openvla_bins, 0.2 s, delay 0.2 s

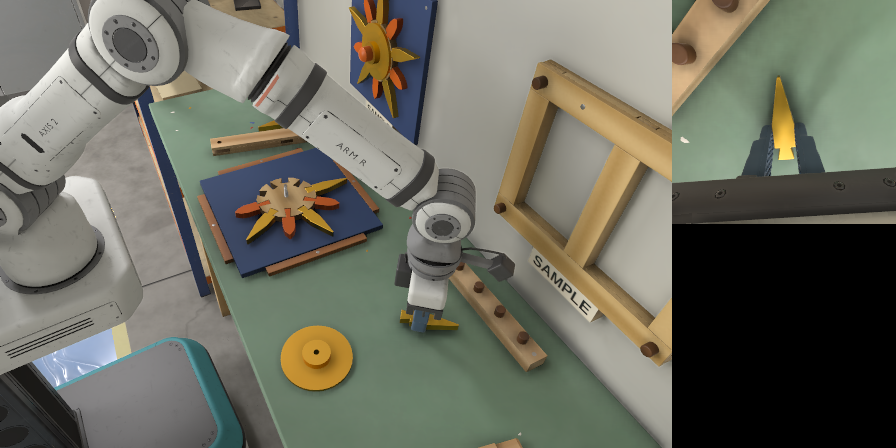R 127 138 741, -1 71 70, -23 68 -70, 21. Camera 639, 0 -71 -70

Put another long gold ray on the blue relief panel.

122 107 119 128 118 119 0
